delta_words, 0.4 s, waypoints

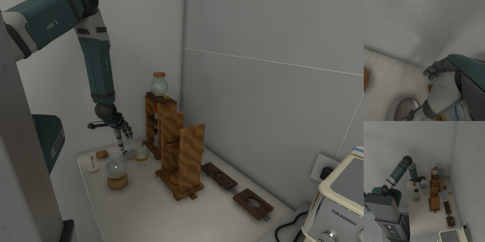R -245 483 808, 19 98 1, 4 -2 100, 91, tips 15 -6 124, 21 99 125, 4 100 125. Base. Camera 540, 2 41 91, 100 -4 0

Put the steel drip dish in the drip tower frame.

R right 19 down 4 near 29 cw 3t500501500i500500500m500500500
